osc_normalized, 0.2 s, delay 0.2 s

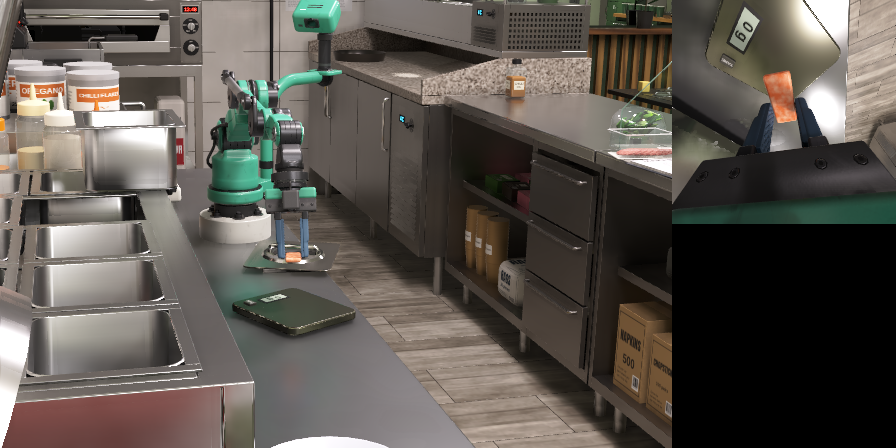R 377 -371 112, 20 -23 -95, 84 54 5, 24. Camera 1212 -1670 543, -49 84 -24, 86 51 2

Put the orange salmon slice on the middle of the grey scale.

[0.005, 0.004, -0.089, 0.009, 0.007, 0.008, 0.40]
